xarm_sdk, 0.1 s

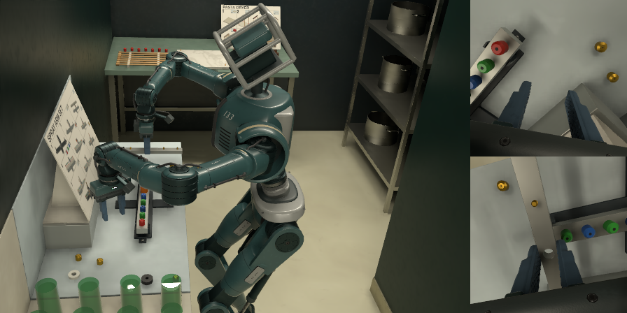R 385 -167 126, 0 -1 -100, -1 100 -1, 21. L 475 204 111, -1 0 -100, 86 51 -1, 45. Base. Camera 311 1461 1043, -13 -86 -50, -99 12 6
right.set_servo_cartesian([384.7, -166.7, 125.7, -179.3, -0.1, -179.6])
right.set_gripper_position(165)
left.set_servo_cartesian([474.8, 204.3, 111.4, -179.2, -0.4, 120.4])
left.set_gripper_position(346)
base.move(0.0, 0.0, 0.0)

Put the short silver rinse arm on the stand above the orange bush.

right.set_servo_cartesian([376.8, -107.2, 137.7, -179.6, -0.2, -179.6])
right.set_gripper_position(4)
left.set_servo_cartesian([506.5, 254.5, 92.4, -179.5, -0.4, 120.4])
base.move(-0.2, 0.0, 0.0)
